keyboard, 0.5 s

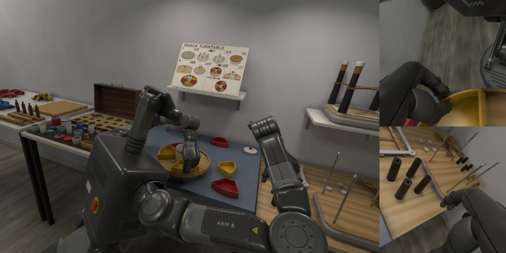R 344 403 586, 0 100 0, 98 0 22, 86, tips 15 -5 124, 24 94 126, 6 98 125, -10 40 66, -21 39 60. L 25 519 767, 0 100 2, -11 -2 99, 1, tips 15 -35 124, 24 -51 126, 8 -50 125, -10 -43 56, -22 -42 51. Base. Camera 594, 3 37 93, 100 -8 0

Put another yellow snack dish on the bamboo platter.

R> a41 f53 w72 e6 j1 x40 thumb 0 16 0 index 0 -13 0 middle 0 -15 0 L> a1 r11 z22 thumb 0 13 0 index 0 -16 0 middle 0 -17 0 ring 0 0 3 little 0 1 3
